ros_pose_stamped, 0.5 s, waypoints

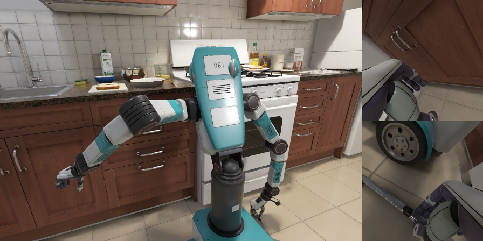R 104 -329 36, -1 -11 -99, 22 97 -10, 15, tips 15 32 122, 23 62 123, 6 62 123, -8 28 65, -17 31 57. L 148 700 548, 16 18 -97, -65 -73 -24, 50, tips 15 -15 122, 21 -80 123, 4 -80 122, -12 -81 119, -28 -82 106. Camera -666 468 1075, 89 -31 -32, -34 -94 -3
right_pose: {position: {x: 0.1036, y: -0.3286, z: 0.0356}, orientation: {x: 0.112, y: 0.992, z: -0.053, w: 0.003}}
right_gripper: {position: 0.0151}
right_thumb: {thumb_x: 0.0150, thumb_y: 0.0317, thumb_z: 0.1220}
right_index: {index_x: 0.0232, index_y: 0.0617, index_z: 0.1227}
right_middle: {middle_x: 0.0057, middle_y: 0.0620, middle_z: 0.1228}
right_ring: {ring_x: -0.0080, ring_y: 0.0284, ring_z: 0.0653}
right_little: {little_x: -0.0167, little_y: 0.0314, little_z: 0.0566}
left_pose: {position: {x: 0.1477, y: 0.7002, z: 0.5482}, orientation: {x: -0.928, y: 0.353, z: -0.043, w: 0.112}}
left_gripper: {position: 0.0503}
left_thumb: {thumb_x: 0.0149, thumb_y: -0.0152, thumb_z: 0.1224}
left_index: {index_x: 0.0208, index_y: -0.0804, index_z: 0.1230}
left_middle: {middle_x: 0.0039, middle_y: -0.0805, middle_z: 0.1224}
left_ring: {ring_x: -0.0124, ring_y: -0.0808, ring_z: 0.1190}
left_little: {little_x: -0.0276, little_y: -0.0825, little_z: 0.1062}

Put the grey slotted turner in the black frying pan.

right_pose: {position: {x: 0.1028, y: -0.3285, z: 0.0380}, orientation: {x: 0.112, y: 0.992, z: -0.052, w: 0.003}}
right_gripper: {position: 0.0006}
right_thumb: {thumb_x: 0.0214, thumb_y: 0.0745, thumb_z: 0.0965}
right_index: {index_x: 0.0203, index_y: 0.0390, index_z: 0.1146}
right_middle: {middle_x: 0.0046, middle_y: 0.0390, middle_z: 0.1108}
right_ring: {ring_x: -0.0081, ring_y: 0.0289, ring_z: 0.0639}
right_little: {little_x: -0.0160, little_y: 0.0314, little_z: 0.0574}
left_pose: {position: {x: 0.1488, y: 0.6998, z: 0.5485}, orientation: {x: -0.928, y: 0.353, z: -0.043, w: 0.112}}
left_gripper: {position: 0.0508}
left_thumb: {thumb_x: 0.0150, thumb_y: -0.0150, thumb_z: 0.1219}
left_index: {index_x: 0.0209, index_y: -0.0808, index_z: 0.1230}
left_middle: {middle_x: 0.0040, middle_y: -0.0800, middle_z: 0.1224}
left_ring: {ring_x: -0.0124, ring_y: -0.0812, ring_z: 0.1190}
left_little: {little_x: -0.0274, little_y: -0.0829, little_z: 0.1064}
